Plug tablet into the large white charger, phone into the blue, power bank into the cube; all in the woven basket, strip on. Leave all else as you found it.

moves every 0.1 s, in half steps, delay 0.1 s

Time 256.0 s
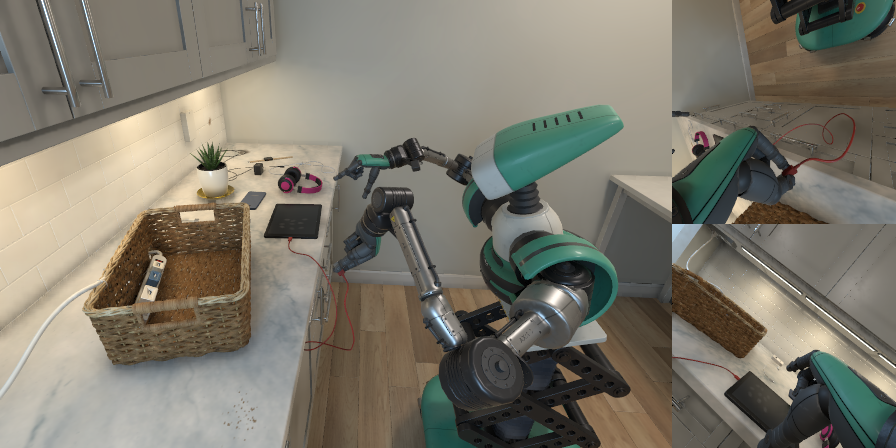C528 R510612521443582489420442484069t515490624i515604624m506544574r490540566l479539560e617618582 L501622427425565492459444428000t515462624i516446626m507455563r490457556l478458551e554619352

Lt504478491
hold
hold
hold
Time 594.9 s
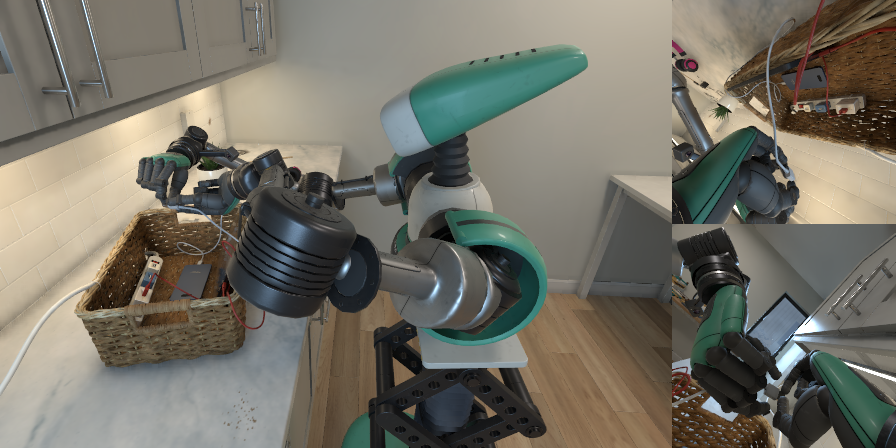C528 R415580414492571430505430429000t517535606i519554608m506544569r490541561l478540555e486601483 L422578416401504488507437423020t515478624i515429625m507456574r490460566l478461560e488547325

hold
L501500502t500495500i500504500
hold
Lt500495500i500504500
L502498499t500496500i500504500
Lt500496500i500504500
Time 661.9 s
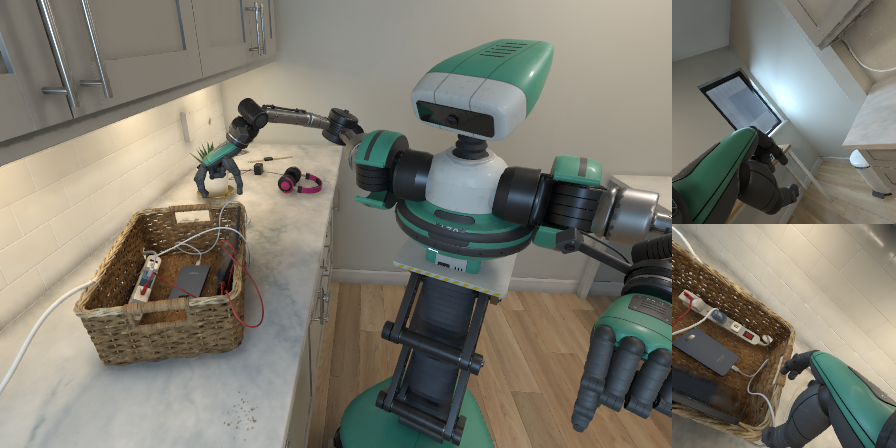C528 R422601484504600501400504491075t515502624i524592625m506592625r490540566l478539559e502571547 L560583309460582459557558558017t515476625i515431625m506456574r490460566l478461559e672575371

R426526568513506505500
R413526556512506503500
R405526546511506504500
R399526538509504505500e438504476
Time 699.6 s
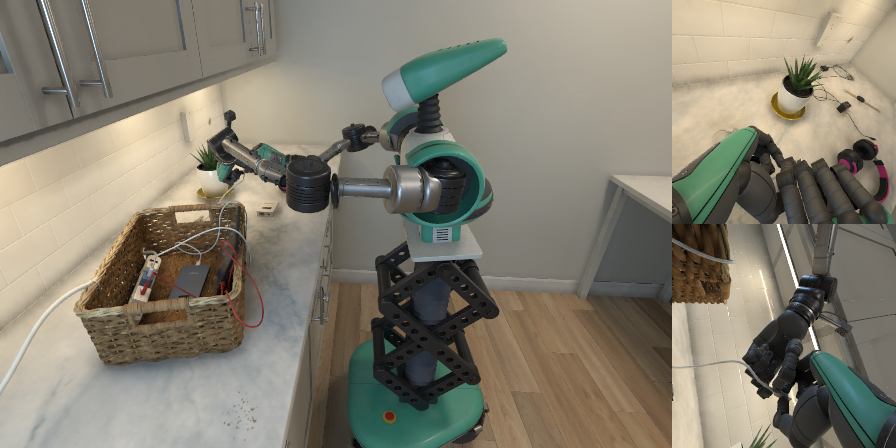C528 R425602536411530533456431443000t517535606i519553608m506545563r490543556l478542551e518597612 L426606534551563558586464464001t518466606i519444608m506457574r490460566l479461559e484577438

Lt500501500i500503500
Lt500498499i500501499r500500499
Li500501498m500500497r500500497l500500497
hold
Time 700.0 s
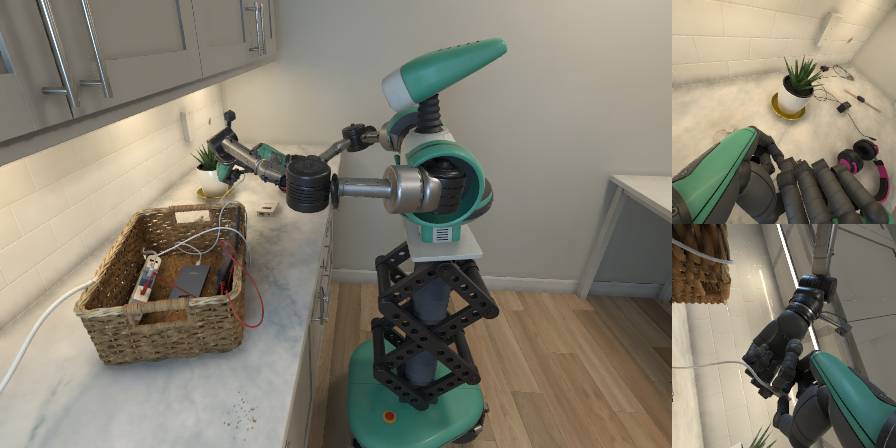C528 R425602536411530533456431443000t517535606i519553608m506545563r490543556l478542551e518597612 L426606534551563558586464464000t517466606i519446608m506457574r490460566l479461559e484577438

Lt500497499i500503499m500500497r500500497
Lm500500497r500500497l501499498
Lt501497499m500500497r500500497l501499498
Lt501497499i501503499m500500497l500499498
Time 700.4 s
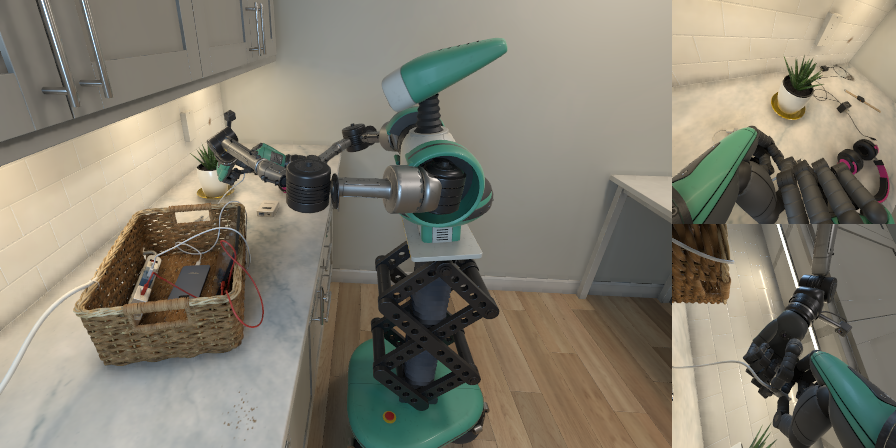C528 R425602536411530533456431443000t517535606i519553608m506545563r490543556l478542551e518597612 L426606534551563558586464464000t517464606i519448607m507456569r490460561l479460555e484577438

Lm500500497r500499498l500500498
Rt501504498i501496498 Lt501496499l500499498
Rt500501499i500498499 Lm500499498
Rt500499500i500501500 Li500503498m500499500r499499499
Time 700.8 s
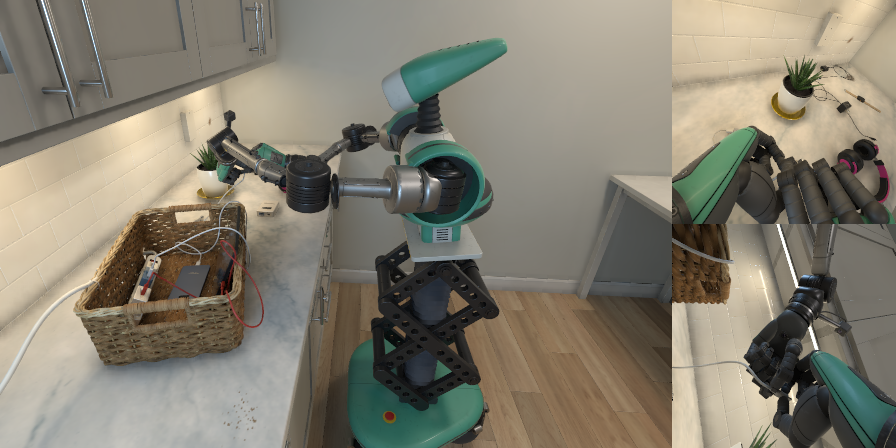C528 R425602536411530533456431443000t517535606i519553608m506545563r490543556l478542551e518597612 L426606533551563558586464464000t518463606i520448608m507456566r490459559l479459553e484577438

Rt500498500 Li500504498
Rt500498500i500502500 Ll500501501
Rt500497500i499503500
Rt500494501i499507500m500499502r500499501l500499501 Lt500496498
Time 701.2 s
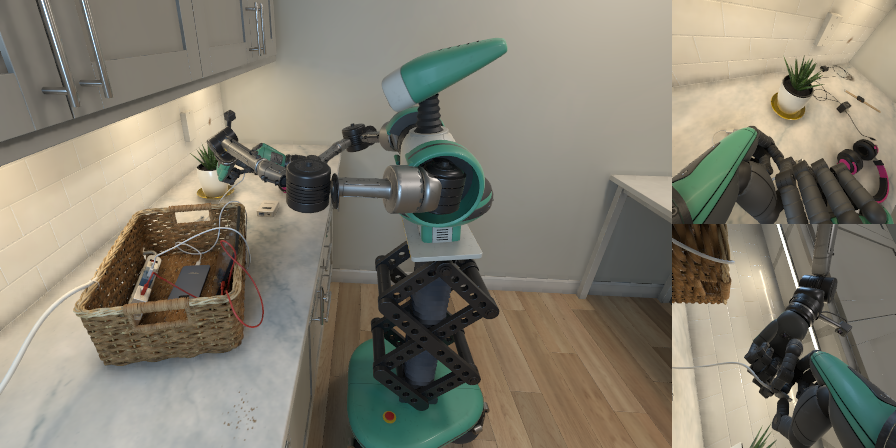C528 R425602536411530533456431443002t517533606i519555608m506545563r490543556l478542551e518597612 L426606534551563558586464464000t518463606i519448608m507455566r490459559l478459553e484577438

Rt500490501i499513500m500499505r500499502
Ri499512499m500500506r500498506l500499504
Rt500497500m500500506r500499504l501499504
Rm500500506r500499507l501499506
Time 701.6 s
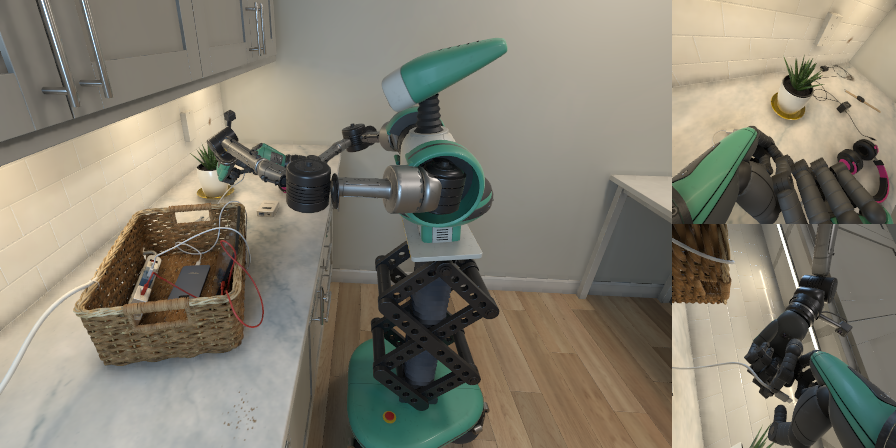C528 R425602536411530533456431443017t517524607i518567608m506545568r490541560l478541553e518597612 L426606534551563558586464464000t517463606i519448608m507455566r490459559l478460554e484577438

Ri499502500m500499505
Rr500499504l500499504
Rl500500502
Rm500500501l500500501
hold
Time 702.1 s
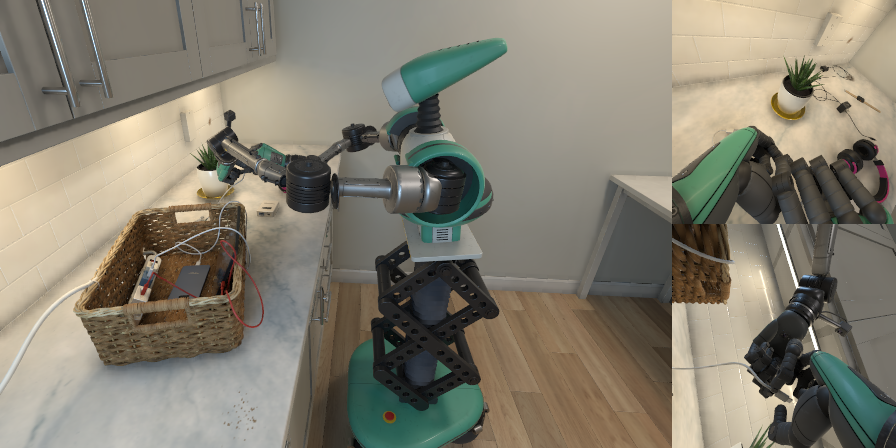C528 R425602536411530533456431443017t517525607i517569607m506544574r490540566l478539559e518597612 L426606534551563558586464464000t517463606i519448608m507455566r490459559l478460554e484577438

hold
R500494504
R501490511
R502480519
R502472528i500499500
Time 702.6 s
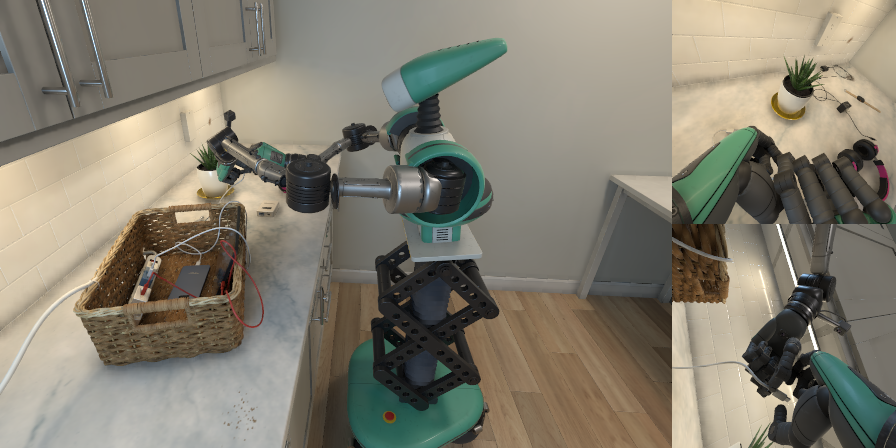C528 R425601538411530533456431443017t517525607i517570607m506544574r490540566l478539559e519596613 L426606534551563558586464464000t517463606i519448608m507455566r490459559l478460554e484577438

R502462539e527472525
R503458545e530466526
R503470530e521480517
R502490510
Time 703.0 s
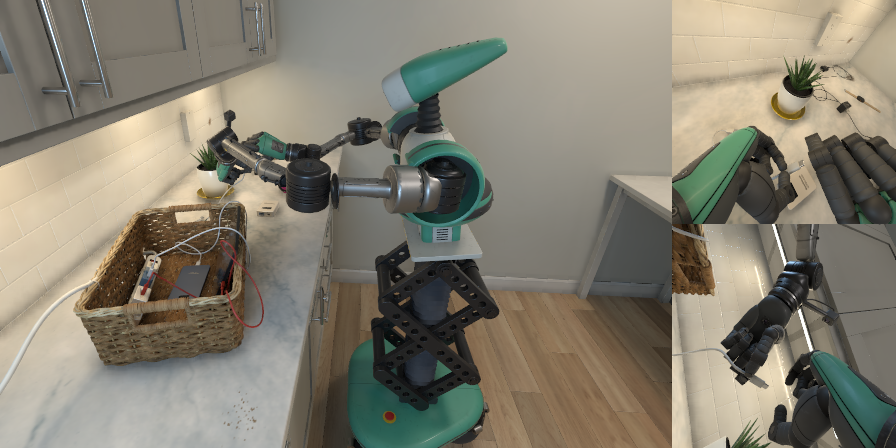C528 R425593546411530533456431443016t517525607i517569607m506544574r490540566l478539559e525591618 L426606534551563558586464464000t517463606i519448608m507455566r490459559l478460554e484577438

hold
hold
Ri500500501
Rt501498504i499504506
Rt501488513i498515515
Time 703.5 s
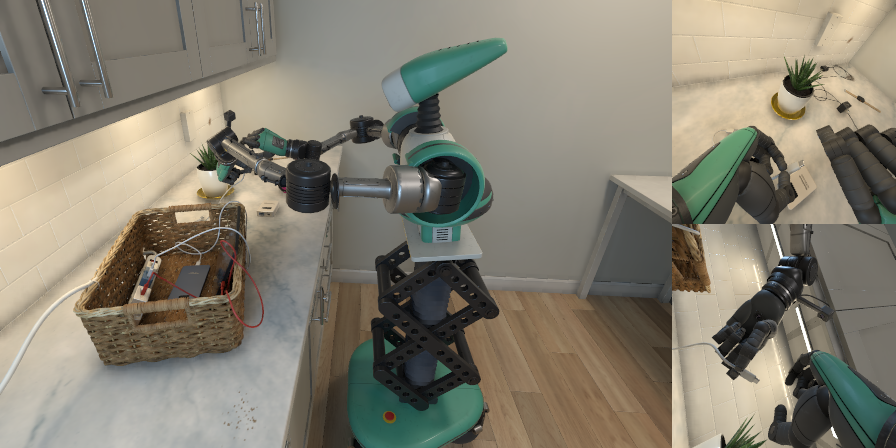C528 R425593546411530533456431443016t517525607i517569608m506544574r490540566l478539559e525591618 L426606534551563558586464464000t517463606i519448608m507455566r490459559l478460554e484576438

Rt502475517i498528516
Rt500468512i499531509
Rt498476504
Rt497487499
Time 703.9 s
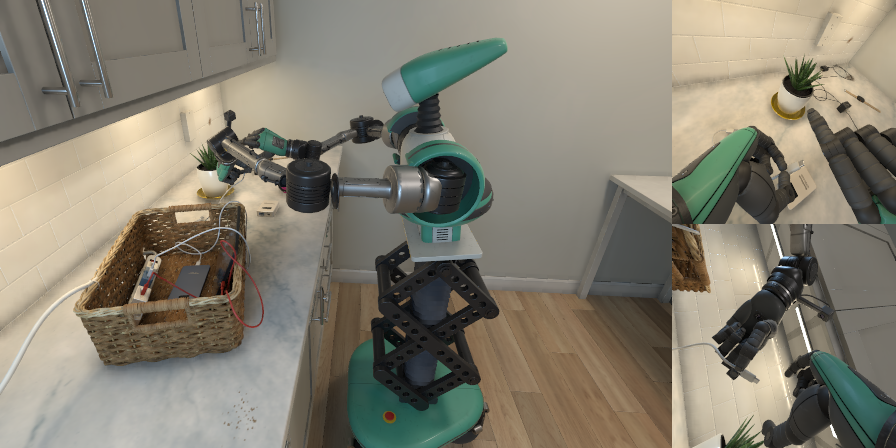C528 R425593546411530533456431443061t518496625i515601625m506544574r490540566l478539559e525591618 L426606534551563558586464464000t517463606i519448608m507455566r490459559l478460554e484576438

Rt498495499
hold
Rt499499500
hold
R501500502t499502501i500492502 L502500499498500501500
R507510506499492489500t500508501i500487501 L506508495492498506500m500501501r500500501
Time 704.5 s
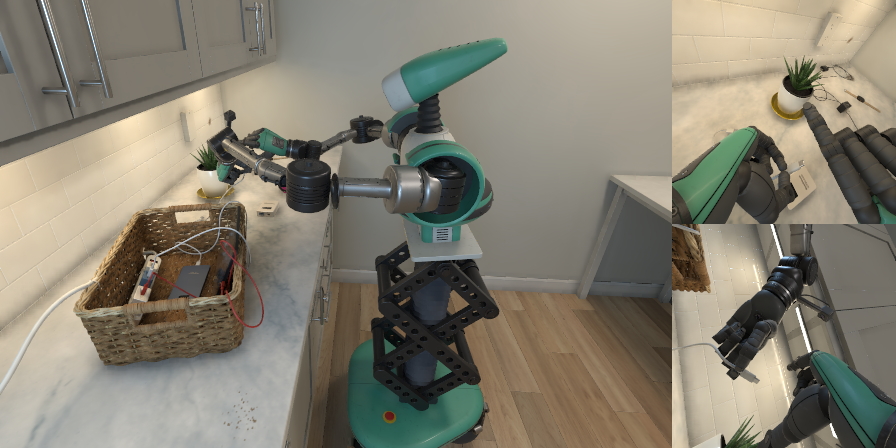C528 R425593546411530533456431443071t515488623i515605624m506544574r490540566l478539559e525591618 L426606534551563558586464464000t517463606i519448608m507455566r490459559l478460554e484576438

R510522508499482478500t500512501i500484501 L513514490484494514500
R514526511499476474500t500512501i500488500 L516518488481492520500l501500501
R517528512498476472500t500512500i500488500 L516518488481492520500m500500501r500500501
R517528512498476472500t500512500i500488500 L516520488480494518500e509468481
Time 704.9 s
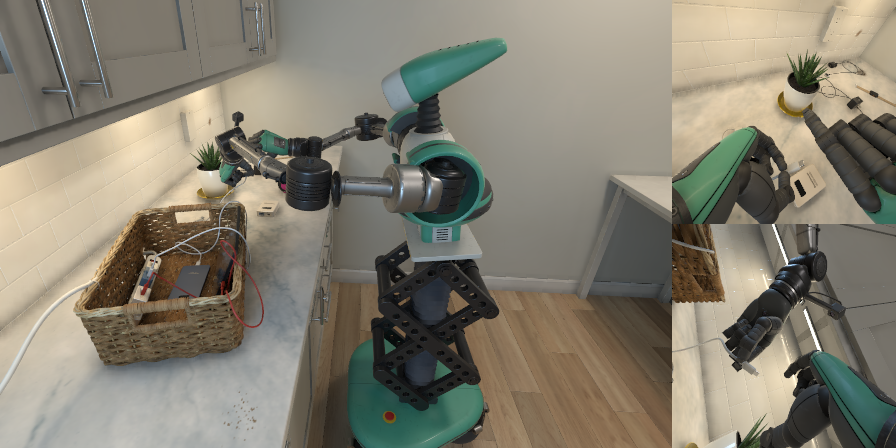C528 R427598548413544522453438437050t515501625i515587625m506544574r490540566l478539559e533587623 L428609532541574553591470471000t517463606i519448608m507456567r490459560l479460554e485572433

R514530511498476472500t500511500i500489500 L515520489480494518500e507464490
R513530509498476472500t500511500i500495500 L514520487481492520500
R513530509499476470500t500499500 L516520488481492520500
R513530509499476470500t500507499i501491499m500500499r500500499 L516518488480494518500
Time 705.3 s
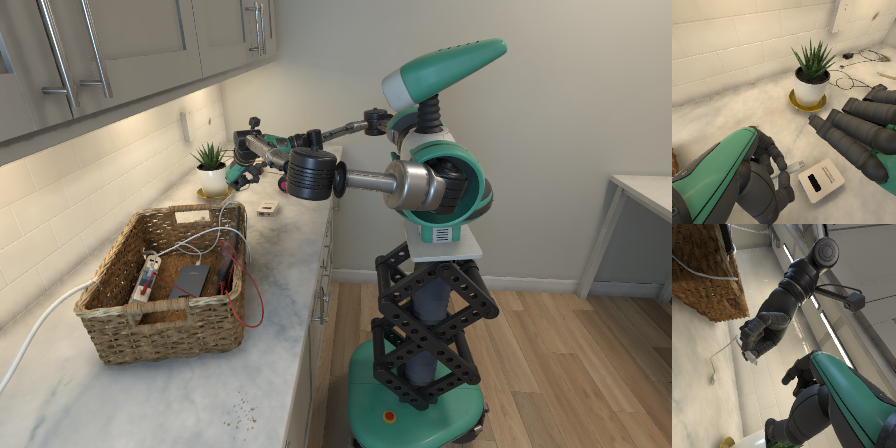C528 R431606550421561507453447430030t515514625i515576625m506544574r490540566l478539559e540583625 L431614529527586543596479480000t517463606i519448608m507456568r490459560l479460555e487565430

R513528509498476472500t500500499i500498500m499500500r500500501 L515518489480494518500
R512526508497478475500t500504500m500500501e505466502 L514518491483494517500
R510524507498482477500t500504500i500499500m500500501r500500501e500464500 L512516492484494514500
R508522507499484478500t500500501i500502500 L512516492484494514500
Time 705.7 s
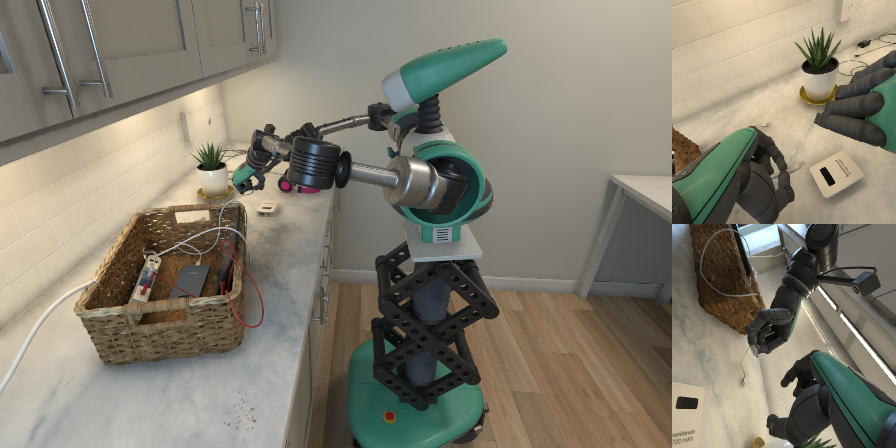C528 R434611551433574495455454423027t515516624i515573625m506544574r490540566l478539559e541579626 L433618526516593533598489486000t517463606i519448608m507456568r490459560l479460555e488561431

R510522507499482478500t500503500i500498500 L512516492484494514500
R511524506499480478500t500501500i500502500 L514518491484494514500
R511526506498478477500 L514518491483494517500t501495498i501505497m500500499r500500499l500500499
R511528506498476472500 L515520491482494517500t501494498m500499498r500499498
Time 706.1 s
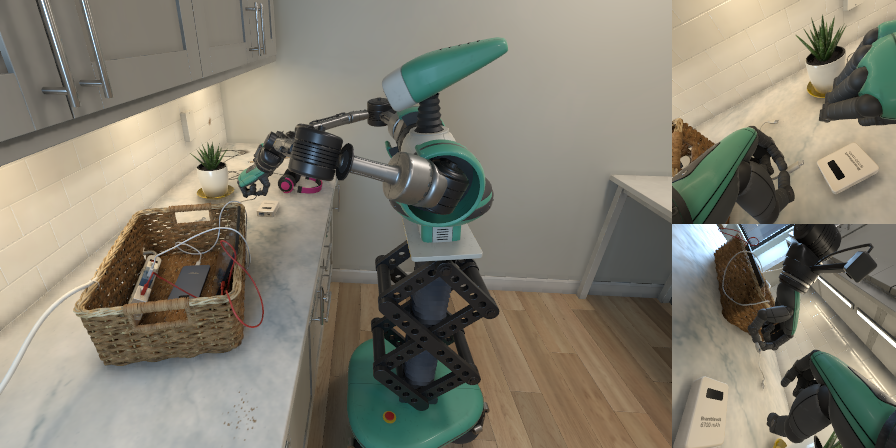C528 R436617553448584486459461418025t515519624i515573625m506544575r490540566l478539559e540576625 L436622524503598522600499492000t517463606i519449607m507456568r490459560l479460555e488556434

R512528508498476472500 L515520491480494518500t501494497i501506496l500499498
R512530508498476472500 L515522491480492518500t501493497i501507496m500499498r500499498e503482534
R510532508498476472500 L515524489480492518500t501492496m500500498r500499498l500499498e499494531
R510530507498476472500 L515526491481494520500m500500498r500499498e493514528
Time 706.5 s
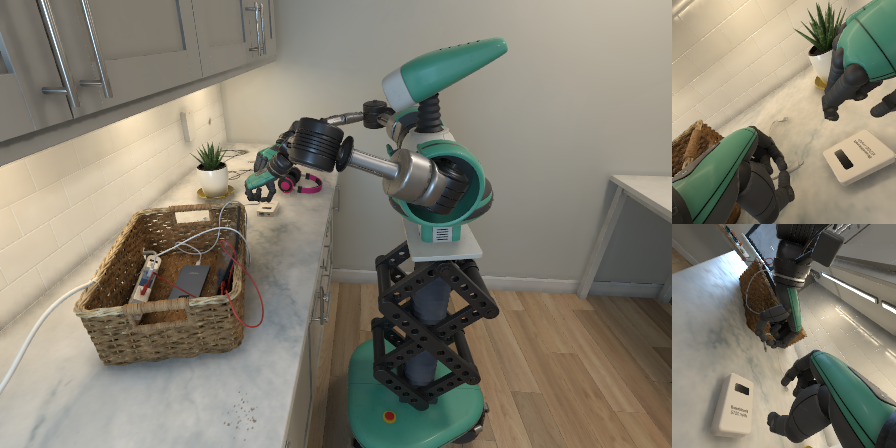C528 R439623554466592479465467412025t515519624i515574625m506544575r490540566l478539559e536577624 L438626522491599509599510496000t517462606i519448608m507455566r490458558l478459553e489554438

R510532508498476472500 L514542491483494517500e488530521
R510530507498476472500 L510556493488496512500e482546519
R507522506500484480500 L505548497e487544510
R503510503500494491500 Le493526503
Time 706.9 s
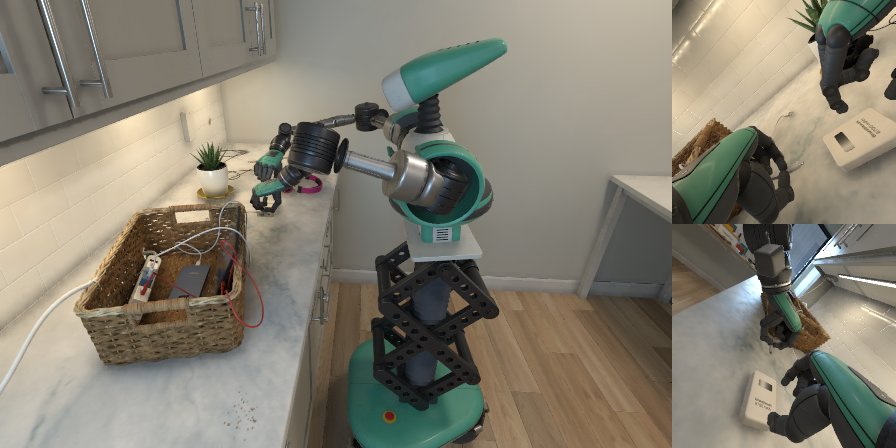C528 R442631556492596473476472407025t515519624i515574625m506544575r490540566l478539559e526579620 L440637520479598496598521498000t517462606i519448608m507455564r490457557l478458552e486562443

L500500500500498500500
hold
hold
L500500500
